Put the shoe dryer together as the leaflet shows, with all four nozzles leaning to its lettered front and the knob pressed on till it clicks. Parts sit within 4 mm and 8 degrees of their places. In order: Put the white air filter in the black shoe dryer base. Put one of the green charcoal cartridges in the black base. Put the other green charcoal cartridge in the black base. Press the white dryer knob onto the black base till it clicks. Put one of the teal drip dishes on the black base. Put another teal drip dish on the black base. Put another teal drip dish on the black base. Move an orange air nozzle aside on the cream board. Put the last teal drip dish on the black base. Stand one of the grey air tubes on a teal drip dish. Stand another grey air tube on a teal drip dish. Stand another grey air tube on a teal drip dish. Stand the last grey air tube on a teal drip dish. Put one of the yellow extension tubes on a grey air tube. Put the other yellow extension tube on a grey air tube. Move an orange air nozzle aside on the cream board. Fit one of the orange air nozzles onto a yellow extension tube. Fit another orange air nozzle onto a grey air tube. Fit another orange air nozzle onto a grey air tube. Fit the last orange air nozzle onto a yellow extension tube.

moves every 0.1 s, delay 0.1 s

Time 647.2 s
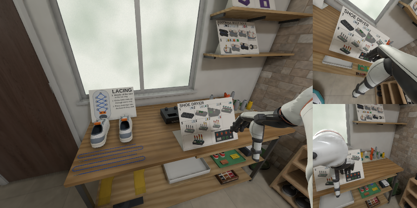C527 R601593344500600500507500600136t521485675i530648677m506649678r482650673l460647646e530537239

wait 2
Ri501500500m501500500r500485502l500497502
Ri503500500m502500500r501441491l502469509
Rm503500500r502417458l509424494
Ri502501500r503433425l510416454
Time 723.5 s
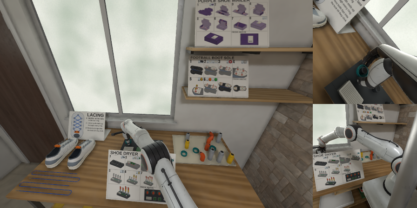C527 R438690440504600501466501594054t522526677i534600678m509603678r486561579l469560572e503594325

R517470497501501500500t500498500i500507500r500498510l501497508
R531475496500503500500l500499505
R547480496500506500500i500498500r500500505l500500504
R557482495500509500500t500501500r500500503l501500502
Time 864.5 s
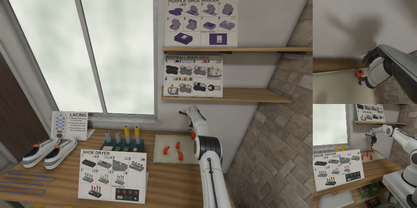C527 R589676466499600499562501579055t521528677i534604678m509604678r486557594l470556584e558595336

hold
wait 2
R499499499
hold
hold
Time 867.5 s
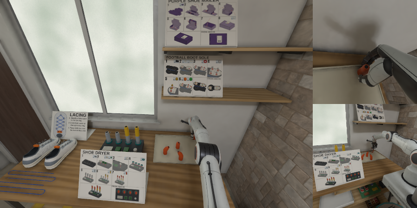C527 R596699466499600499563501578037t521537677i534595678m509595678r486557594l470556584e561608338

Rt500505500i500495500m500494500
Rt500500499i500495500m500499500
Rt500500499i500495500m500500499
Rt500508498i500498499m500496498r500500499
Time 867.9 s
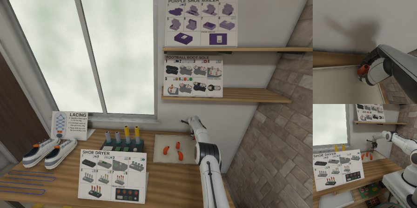C527 R596699466499600499563501578030t521539677i534589678m509591679r486557594l470556584e561608338

Rt501514498i499497499m500493498r500500496l500500496
Rt501514497l501500496
R499497498r500500496l501501496
R496489496i499495498r500500496l501501496
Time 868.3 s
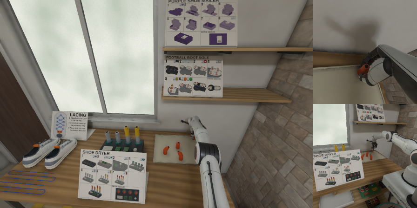C527 R596699466499600499563501578027t521541677i534589678m509591678r486557590l470556581e561608338

R492479492500499500500m499493497r500500496
R484473485500496499500i499494498m499492497r500501496l500501497
R476473477500494500500t501513497r500501496l500501497
R468472470500492500500t501515497i499493498m500491497r500501496l500501497
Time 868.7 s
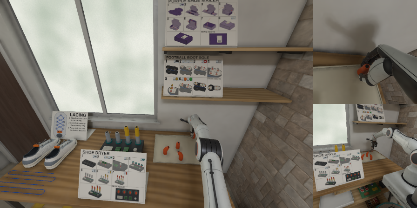C527 R591691461500600500560500580027t521541676i533589678m508591678r486557585l470557576e558590333

R464471466499489500500t501515496r499501496l500501497
R461469464499485500500r499501497
R460469463499482501500r499502498l500501498
R459468462498480501500
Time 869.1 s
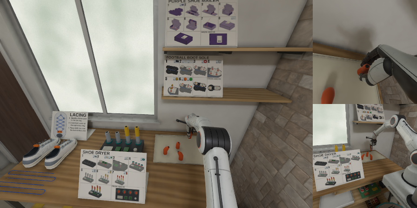C527 R578680449501600501547499588027t521542676i533589678m509591678r486558581l469559573e554571324

R460469463498481501500
R459469464498481501500r500502499
R457469465498480501500
R454469469498480501500
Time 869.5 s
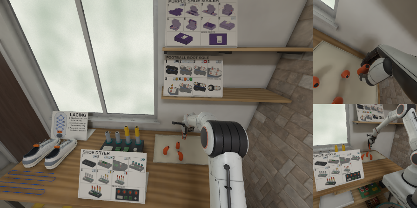C527 R560667433501600501520499598027t521542676i533589678m509591678r486560580l469559572e550554308

R451470475498481502500
R448471481498481502500
R446472486498480502500
R444474492498480502500
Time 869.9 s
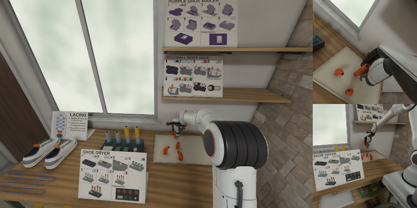C527 R536652421502600501487500599027t521542676i533589678m509591678r486561579l469559572e544545294

R442475499498481501500
R441477505498481501500
R440479510499480502500
R441481514499480502500
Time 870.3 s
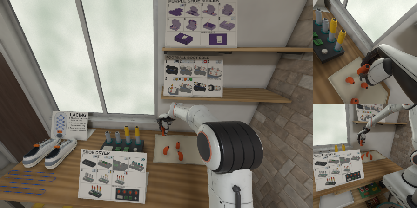C527 R512643421502600499459502591027t521542676i533589678m509591678r486561579l469559572e539546297

R441482517500480502500
R441483519500481502500
R441484519500483502500
R443485518500486502500
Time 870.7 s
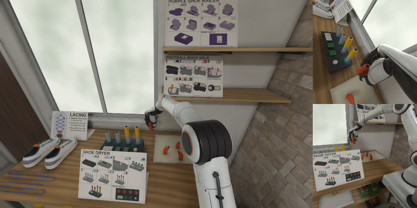C527 R490636428502600499438502578027t521542676i533589678m509591678r486561579l469559572e534553306

R448488517500489502500
R455494514501492502500
R466502510501496502500
R479508506501498502500
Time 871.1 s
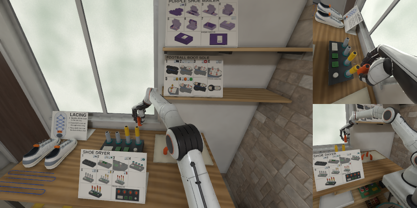C527 R465632435502600498425503566027t521542676i533589678m509591678r486561579l469559572e523570320

R492513503
R499512501
hold
hold
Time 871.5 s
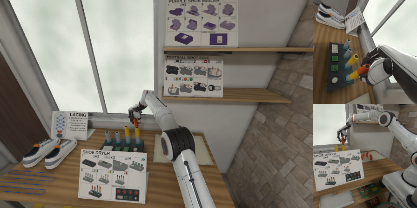C527 R461637437501600499424502565027t521542676i533589678m509591678r486561579l469559572e522572321

Rt501514497m500490496
hold
hold
hold
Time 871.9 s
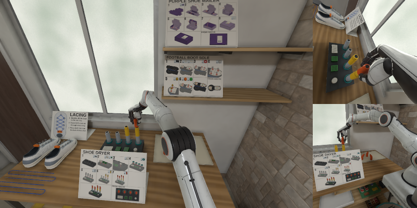C527 R461637437501600499424501565027t521541677i533589678m509590678r486561579l469559572e522572321

R502499498
hold
hold
hold
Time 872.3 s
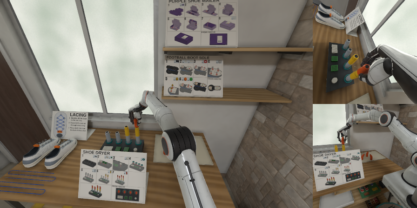C527 R461637437501600499424501565027t521541677i533589678m509590678r486561579l469559572e523572321

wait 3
R501499499501501500500
R501501498502503501500
R501503497503504501500
R502504497
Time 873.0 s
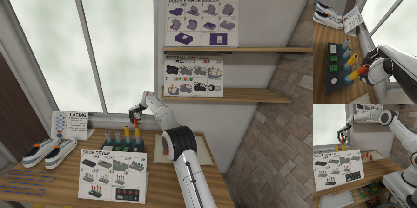C527 R461638436500600501426499568027t521541677i533589678m509590678r486561579l469559572e523569319

R501503498
R501503499
R501504499
R501504499
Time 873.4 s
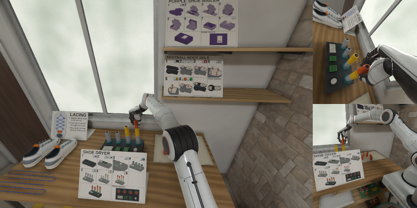C527 R462640436500600502427499568027t521541677i533589678m509590678r486561579l469559572e523568318

R501504499
R501503498
R501503498
R501503499
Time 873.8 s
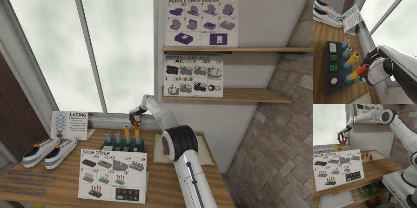C527 R462642436500600502427499568027t521541677i533589678m509590678r486561579l469559572e523568319

R501504499
R501504499
R501502499
hold
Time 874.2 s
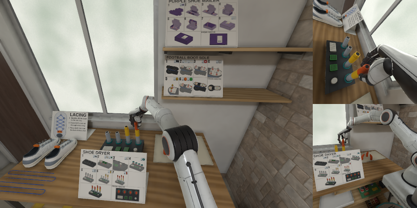C527 R462645436500600502427499568027t521541677i533589678m509590678r486561579l469559572e523569319

R501499498
hold
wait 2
Rt500507498i500497499m500495498
R501499499t501500500i500499500m500499500
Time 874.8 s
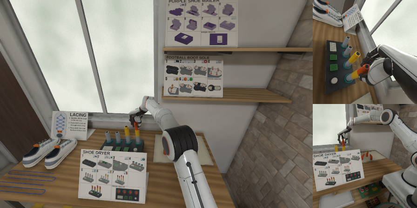C527 R462645436500600502427499568027t521541677i534589678m509590678r486561579l469559572e523568319

Rt500499500i500501500m500501500
Rt500499500i500502500m500502500
Rt500499500i500503500m500502500
Rt500498500i500503500m500503500
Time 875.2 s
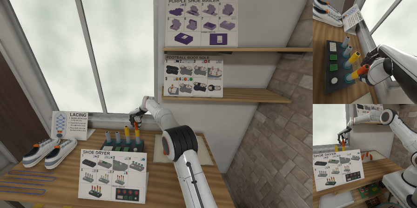C527 R461645436500600502427499568032t522539677i534591678m509593678r486561579l469559572e523568319

Rt500493500i500509500m500509500r500498505l501498505
R501497498t500488500i500513500m500513500
R501486495t500491500i500511500r500497509l501497508
R500473491r500499506l500499505
